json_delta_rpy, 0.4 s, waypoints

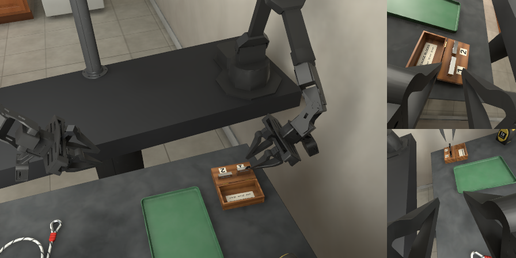R 373 -72 170, 5 73 -68, 100 -6 1, 40. L 428 296 66, -12 -69 -72, -99 15 3, 34. Camera 1028 -60 766, -72 24 -65, 35 94 -4

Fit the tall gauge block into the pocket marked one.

{"right": {"position": {"x": 0.6, "y": 0.8, "z": 0.2}, "rotation": {"roll": 0.1, "pitch": -0.2, "yaw": 0.0}, "grip": 0.60}, "left": {"position": {"x": 5.3, "y": 32.5, "z": 58.7}, "rotation": {"roll": 0.2, "pitch": -0.5, "yaw": 0.0}, "grip": 0.58}}
